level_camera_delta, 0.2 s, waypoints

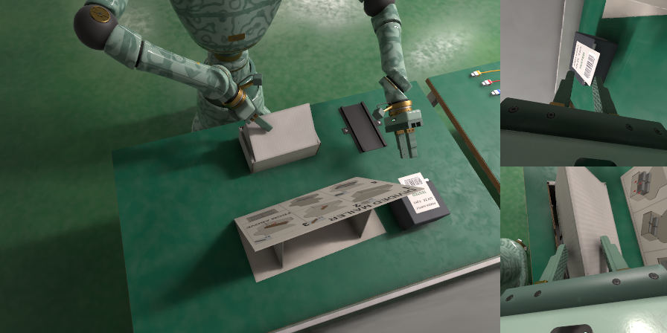R 65 805 533, 67 74 -9, 29 -37 -88, 53. L 488 810 431, 21 44 -87, -13 90 42, 30. Base. Camera 1737, 2 90 43, 100 -3 0

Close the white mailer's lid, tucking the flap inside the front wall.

R500507500495500498499 L500500500 B500500500
